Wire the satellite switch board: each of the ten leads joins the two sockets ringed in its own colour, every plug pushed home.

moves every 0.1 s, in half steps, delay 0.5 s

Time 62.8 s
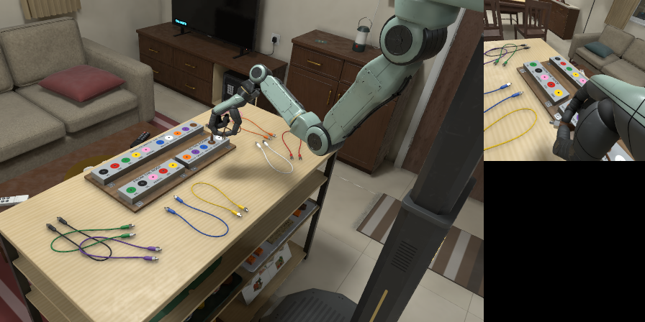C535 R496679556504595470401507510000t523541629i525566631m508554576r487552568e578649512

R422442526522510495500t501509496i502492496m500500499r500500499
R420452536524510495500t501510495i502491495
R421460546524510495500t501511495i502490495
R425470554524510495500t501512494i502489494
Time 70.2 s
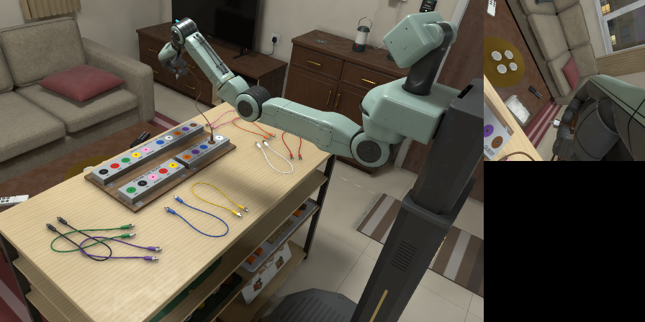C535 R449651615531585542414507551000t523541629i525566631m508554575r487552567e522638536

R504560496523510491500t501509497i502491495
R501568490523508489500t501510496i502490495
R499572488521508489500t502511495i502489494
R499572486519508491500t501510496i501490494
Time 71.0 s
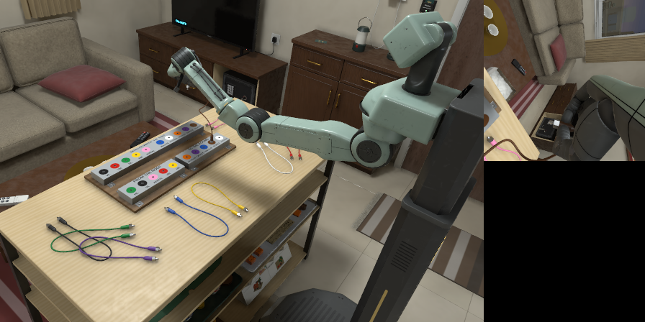C535 R458668626546568557421500562000t523541629i525566631m508554575r487552567e524659533

R499562488514504495500t501506497i501494496
R499548490512500497500
R500528494t501508497i501492496
Rt501507497i501493496
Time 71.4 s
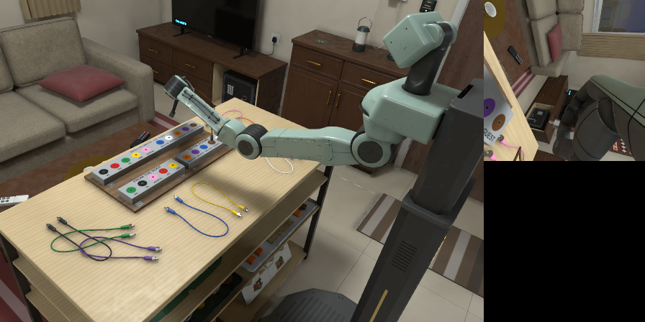C535 R458683623553556564425495566000t523541629i525565631m508554575r487552567e524670527

R502498500500500500500t501508497
Rt500506498i501494497
R500500500
Ri501494496
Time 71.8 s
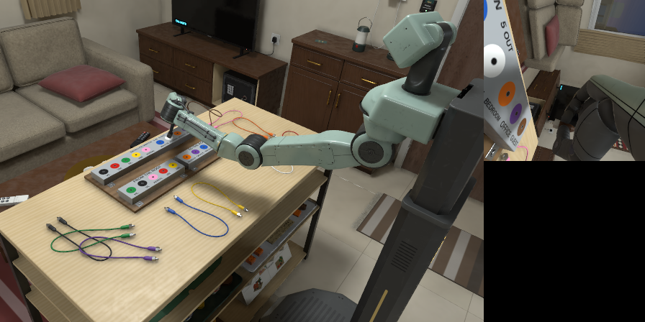C535 R458696621556546569426490567000t523541629i525566631m508554575r487552567e525677522

Rt501506497
hold
hold
R504510504500502498500
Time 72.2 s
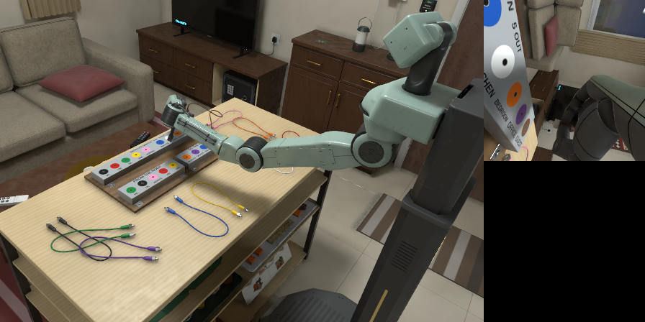C535 R458697620556546569426490566000t523541629i525566631m508554575r487552567e526678522

R508526508500502494500
R513532515503502490500
R517532519503502490500
R519524521500500494500
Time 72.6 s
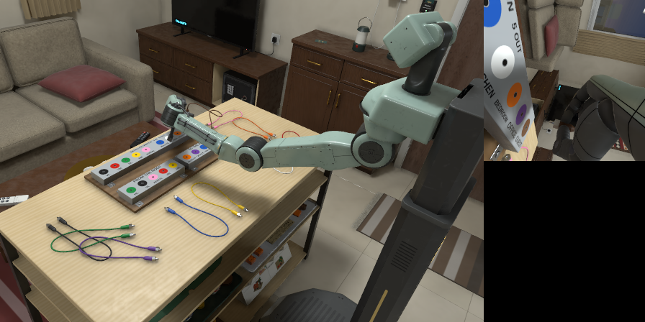C535 R458697621556546569426490566000t523541629i525566631m508554575r487552567e526678522

R519516519
R515512515
R509512511
R504510506
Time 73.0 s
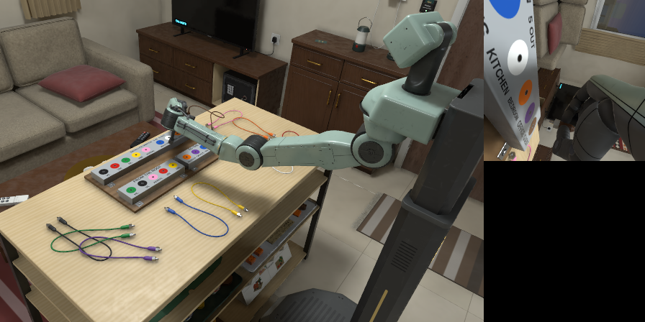C535 R460702622559542569426493567000t523541629i525566631m508554575r487552567e526676523

R502508502
R500508500
R500508498
R500506498
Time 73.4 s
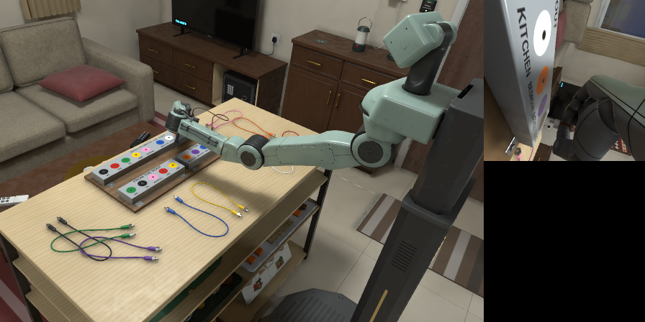C535 R464706626560541569426495567000t523541629i525566631m508554575r487552567e527678525

R500506500
hold
hold
R500504500t502509496i502491495m500500501r500500501
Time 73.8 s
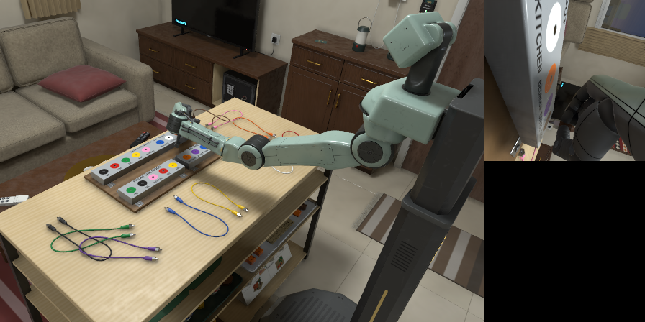C535 R464708627560541569426495567000t523541629i525566631m508554575r487552567e528678525

R502506500t502513494i502487493
R502510498t503516493i503485491
R502516498t503517491i503483489
Rt503518491i502482488
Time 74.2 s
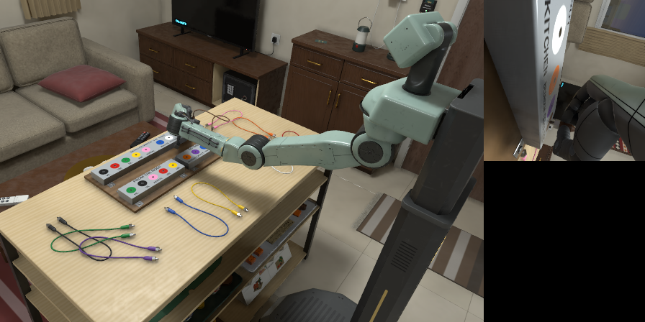C535 R464709627560541569426494567000t523541629i525566631m508554575r487552567e528678525

hold
hold
R504516500t504521489i504480486
R504520500t504522488i504479485
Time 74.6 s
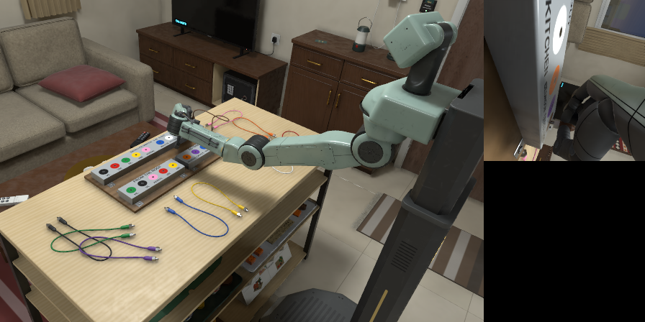C535 R464709627560541569426494567000t523542629i526566631m508554576r487552568e528678525

R504524500
R504528500
R506530498
R506532498
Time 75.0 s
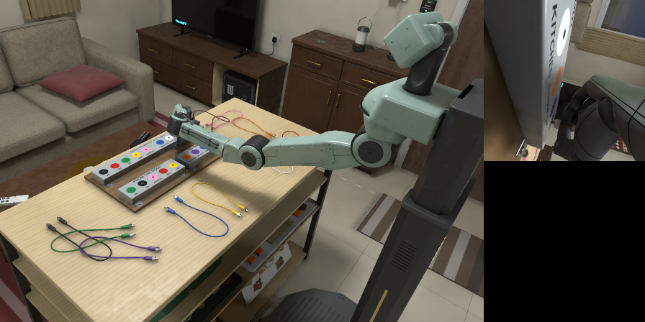C535 R464710627560541569426494567000t522542629i525566631m508554576r487552568e528678525

R506534498
R506532498
hold
hold
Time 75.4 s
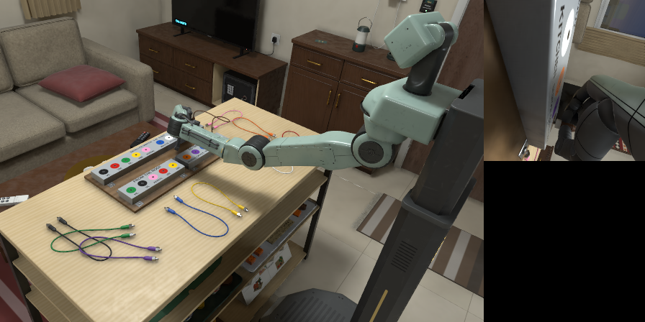C535 R464711627559541569426493567000t520543628i525566632m508554576r487552568e528678525

R506522500
R504512502
R504510502
hold
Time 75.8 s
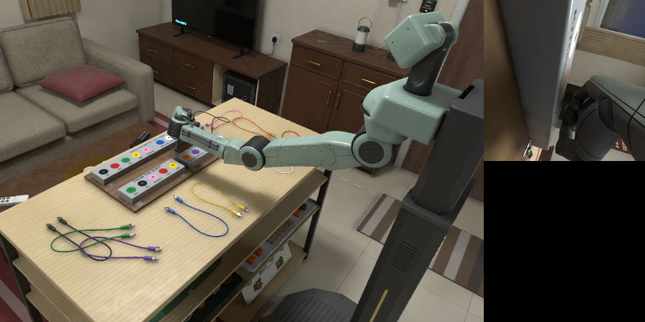C535 R464712626559541569426493567000t520544628i525567632m508554576r487552568e528678525

hold
R502504500t505517491i504481488m500500499r500500499
R502498498t504513494i503485491
R502494498t503509496i502489494
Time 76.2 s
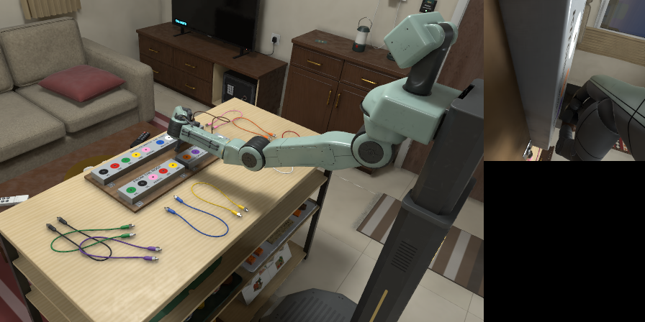C535 R464712626559541569426493567000t520543628i525567632m508554576r487552568e528679525

R502488498t503507497i502491495
R502484500t502505497i502492496
R502480500t500504497i501493496
Rt499504498i501494497m500500501r500500501
R502488498t498503498i500495497
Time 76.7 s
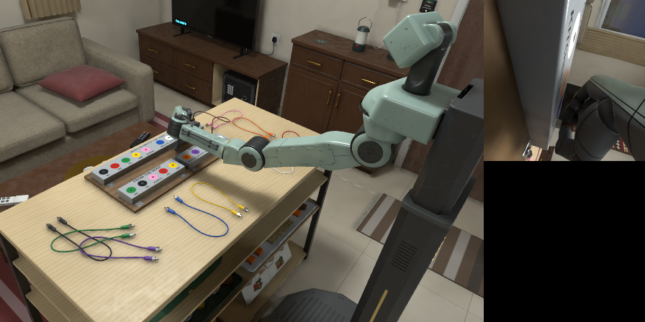C535 R464712626560541569426494567000t520543629i524567632m508554575r487552567e528679524

Rm500499503r500499502
Ri501496498m500499503r500499503
Rt499502499m500499504r500499503
R502498500r500499503
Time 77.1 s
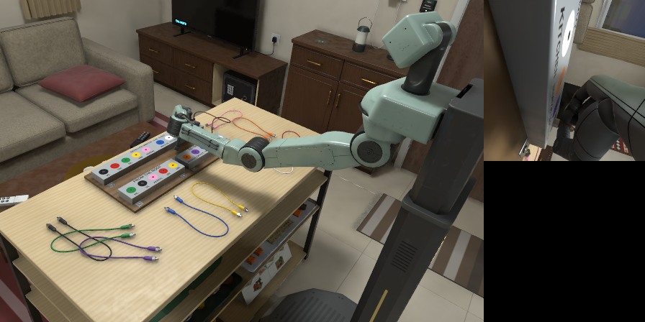C535 R464710626560541569426495567000t523542629i525567632m508554575r487552567e528680524

R502500500i500497498
Rt500501500i500499500m500500499r500500499
Rt500499500i500501500m500500498
hold
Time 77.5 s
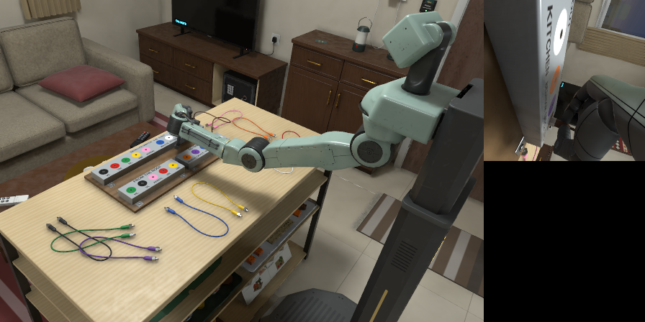C535 R464709626560541569426495567000t522542629i524567632m508553578r487551569e528680524

Rt500498500i500501500
Ri500501500
Rt500497500i499503500
Rt500496500i499507499m500500503r500499503
Rt500498500i499507498m500500507r500499506
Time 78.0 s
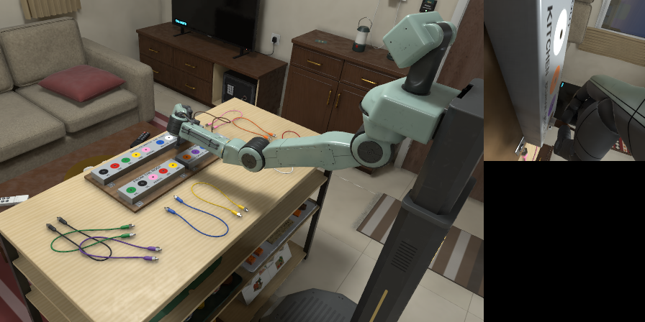C535 R464709626560541569426495567000t522542629i525568632m508553579r487550570e528680524

Ri499503499m500500507r500499507
R496500496i500501499m500500507r500499506
R485494483t501497500i500502500m500500503
R474486470m500500503
R464472460t500498500m500500502r500500501
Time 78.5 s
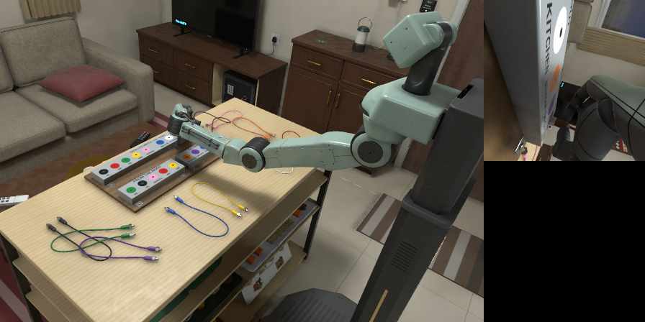C535 R465709626560541569426495567006t522538628i524573632m508553580r487550572e528680524

R457460451
R453454437r500500501
R452452423496502502500
R459462414490502503500
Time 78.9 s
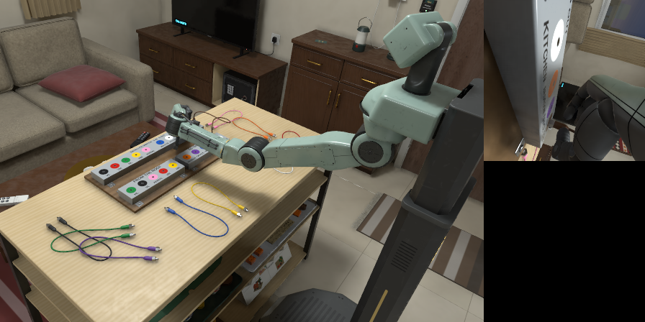C535 R463708624560541569426495567009t522536628i524576631m508553587r487549579e528679524

R463470406484502507500
R467480402479502509500
R467478402479500511500
R467480402479498511500
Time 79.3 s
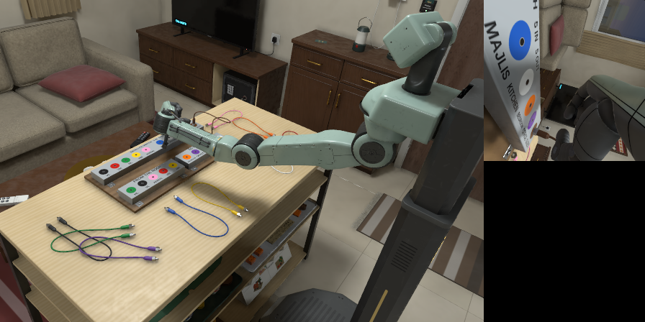C535 R453700612560541569426495567011t522535628i524577631m508552589r487549580e522673519

R470480400477496511500
R470482400477494513500
R469484402477494513500
R471488402477492513500
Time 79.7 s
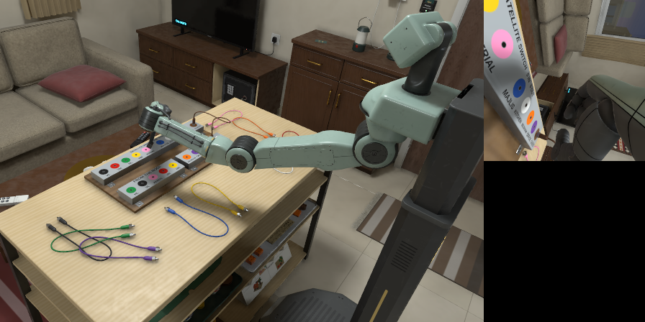C535 R445694590557553563427499568011t522535628i524577631m508552589r487549580e517670510

R472490400477492515500
R472496400477492515500
R472500400477490513500
R471506402477490513500
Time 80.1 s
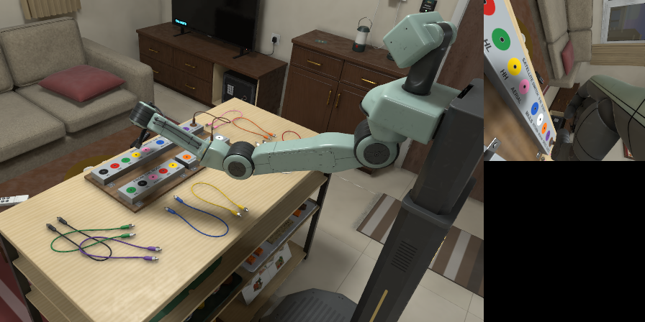C535 R437690568549567555424503565011t522535628i524577631m508552589r487549580e515671501

R471510404475490515500
R469514404475490515500
R469518404475490515500
R471522404477488515500
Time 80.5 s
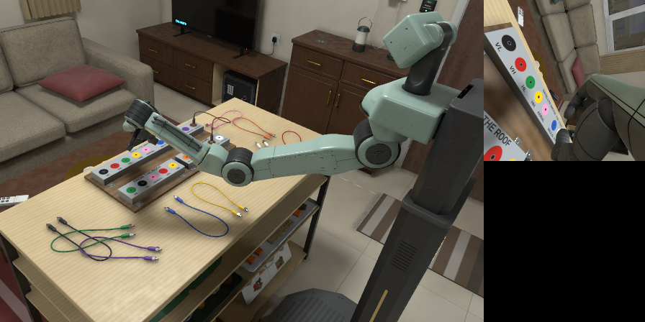C535 R430689545538580546419505559011t522535628i524577631m508552589r487549580e514672494

R471526406477488515500
R471530408477490515500
R471532408475490515500
R471536408475490515500
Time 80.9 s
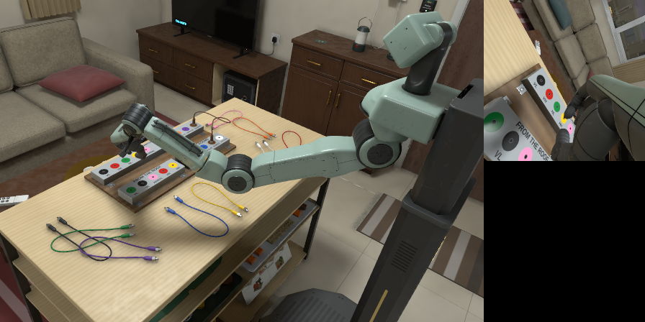C535 R423692523526591533414506551011t522535628i524577631m508552589r487549580e514674487

R471536410477490515500
R471536408477490515500
R473538410477490515500
R473536410477490517500
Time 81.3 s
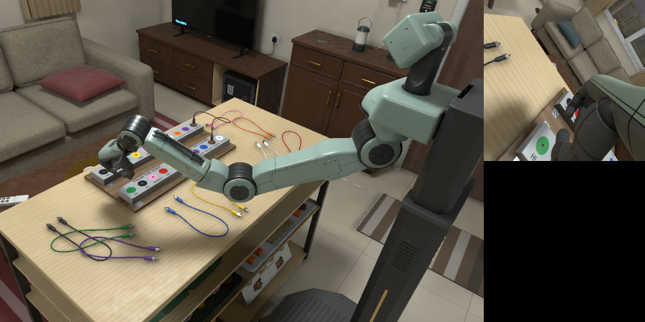C535 R416698501513597519410504542011t522535628i524577631m508552589r487549580e515677481

R473536414477490517500
R478530431479492513500
R483520451485494509500
R491510475
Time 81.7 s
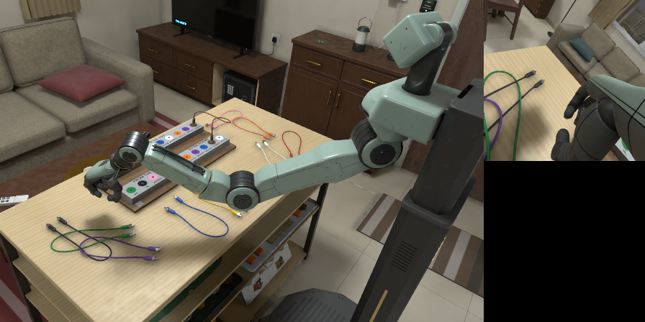C535 R409706480502600502406501535011t522535628i524577631m508552589r487549580e517681476

hold
R500500502498500502500
R500500502
hold
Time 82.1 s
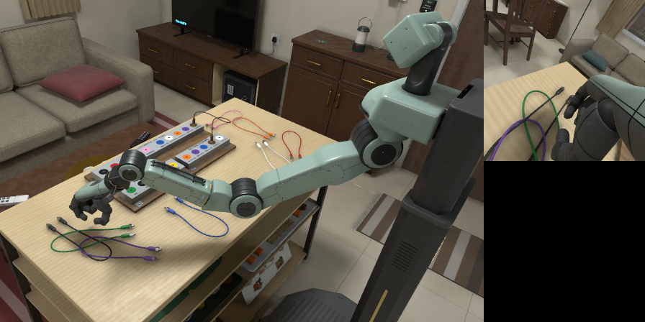C535 R403713462493599487404497529011t522535628i524577631m508552589r487549580e520685472

R500502500
R494516494500502500500
R489534485502504500500
R487542481502506500500
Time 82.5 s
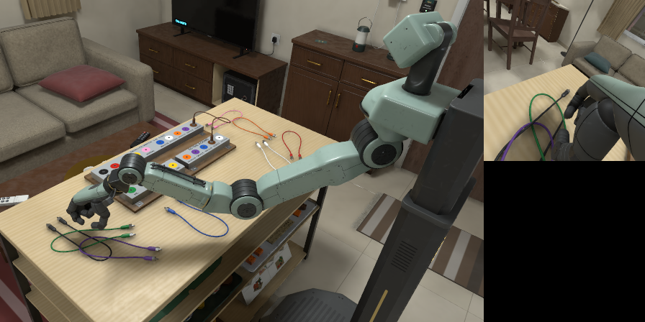C535 R403714460491598484404496528011t522535628i524577631m508552589r487549580e520685472

R489542483500506502500
R493534490
R498526496
R498520498
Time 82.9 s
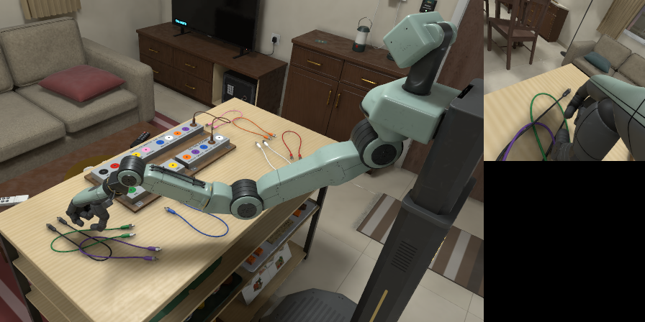C535 R402717459491598485404496529011t522535628i524577631m508552589r487549580e520685472

R500520498
R500512500
hold
R500510500
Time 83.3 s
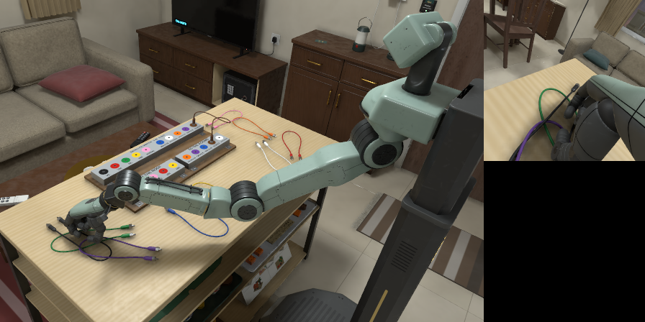C535 R400725456490598485405495532011t522535628i524577631m508552589r487549580e520685469

Rt500501501i500498500
Rt500505501i500495500
hold
Ri501495500
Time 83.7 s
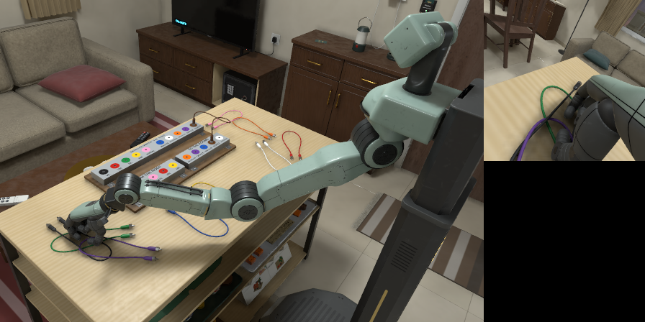C535 R400727456490598485405495532011t522535628i524577631m508552589r487549580e520685469

Ri501495500
Ri501495500
Ri500495500
Rt500503500i500495500
Rt500504500i500495500
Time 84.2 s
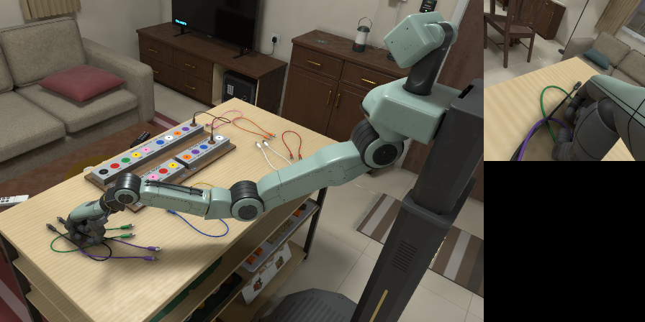C535 R400727456490598485405495532007t522537629i524574631m508552589r487549580e520685469

Rt500504500i501495499
Rt500505500i501495499
Rt500505500i501495498
Rt500501500i500499500
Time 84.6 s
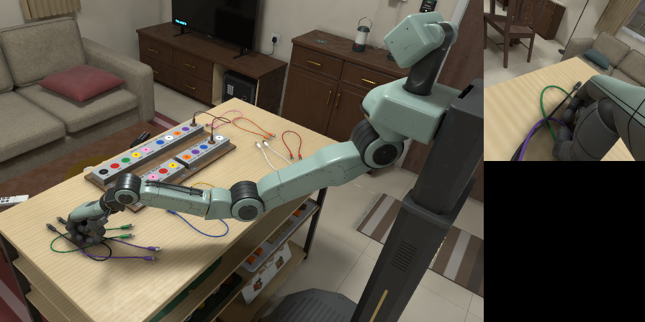C535 R400727456490598485405495532002t522539629i525568631m508552589r487549580e520685469

Rt500503499i500497498m500500499r500500499
Rt501505498i501495497m500500496r500500496
Rt501507497i501494496
R500508502m500500496r500500496
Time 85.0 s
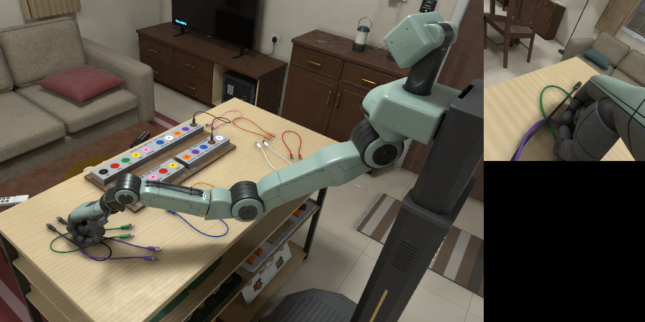C535 R400727456490598485405495532000t522542629i525563631m508552589r487549580e520685469

R500500502m500500496r500500497
R500492502t501506498m500500496r500500497
R500482502m500500496r500500497
R500474500i501496498m500500496r500501497
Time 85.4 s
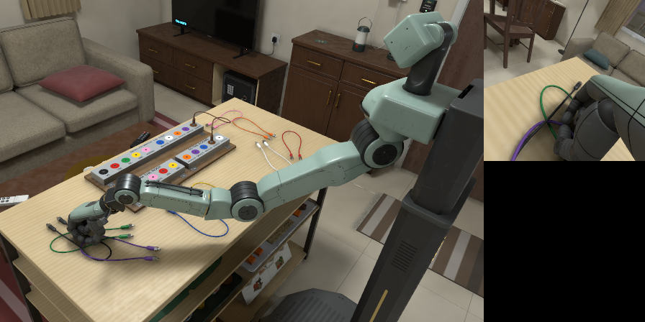C535 R400727456490598485405495532000t522542628i525562630m508553588r487549578e520685469

R500472500t500503499i500497499r500501497
R500472500m500501498r500501498
R500482500m500501500
R500494500m500500501r500501501
